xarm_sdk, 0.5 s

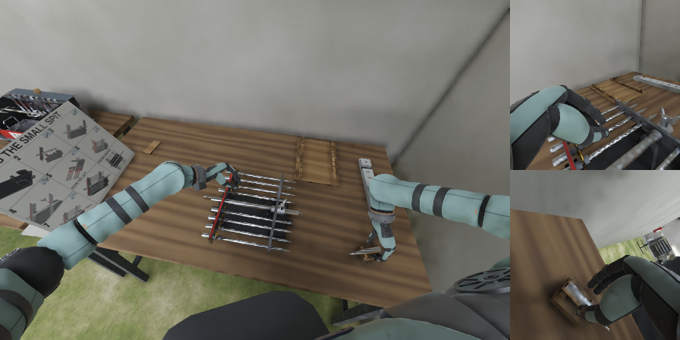R 221 -445 42, 0 9 -100, -99 10 0, 28, tips 13 19 104, 18 60 106, 3 60 106. L 477 -69 169, -28 -60 -75, -80 58 -16, 3, tips 13 -31 105, 18 -47 105, 3 -47 105. Base. Camera 87 -22 680, 64 -17 -75, -25 -97 1
right.set_servo_cartesian([221.1, -444.7, 41.6, 179.7, 5.1, -95.8])
right.set_gripper_position(291)
right.move_thumb(12.6, 19.4, 104.4)
right.move_index(17.6, 59.5, 105.5)
right.move_middle(3.4, 59.7, 105.7)
left.set_servo_cartesian([477.4, -68.9, 169.1, -167.8, -39.9, -134.0])
left.set_gripper_position(33)
left.move_thumb(12.8, -31.5, 104.6)
left.move_index(18.1, -47.0, 105.2)
left.move_middle(3.4, -47.4, 105.0)
base.move(0.0, 0.0, 0.0)

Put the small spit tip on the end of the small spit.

right.set_servo_cartesian([222.4, -442.5, 25.0, 179.8, 5.1, -95.8])
right.set_gripper_position(292)
right.move_thumb(12.7, 19.2, 104.4)
right.move_index(17.6, 59.6, 105.5)
right.move_middle(3.4, 59.7, 105.6)
left.set_servo_cartesian([477.4, -69.0, 169.1, -167.8, -39.9, -134.1])
left.set_gripper_position(35)
left.move_thumb(13.0, -31.5, 103.9)
left.move_index(17.5, -48.0, 105.3)
left.move_middle(3.4, -47.4, 105.9)
